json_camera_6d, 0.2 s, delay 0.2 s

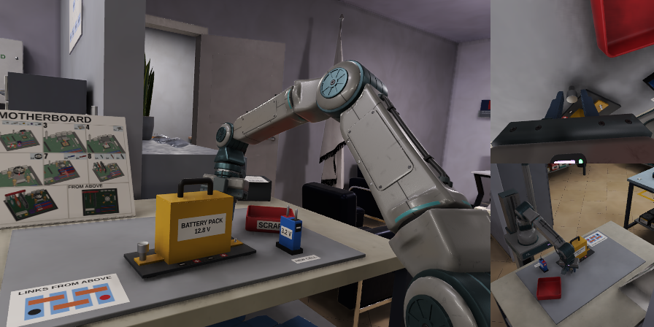R -65 153 821, -15 97 -18, 95 9 -30, 33. Base. Camera 289, 6 -99 -12
{"arm": {"position": [-0.065, 0.153, 0.821], "rotation": [0.270, 0.212, 0.939, 0.951, 0.095, -0.295], "gripper": 0.033}, "base": [0.000, 0.000, 0.000]}

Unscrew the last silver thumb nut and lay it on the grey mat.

{"arm": {"position": [-0.073, 0.112, 0.806], "rotation": [0.187, 0.204, 0.961, 0.974, 0.086, -0.208], "gripper": 0.033}, "base": [0.000, 0.000, 0.000]}
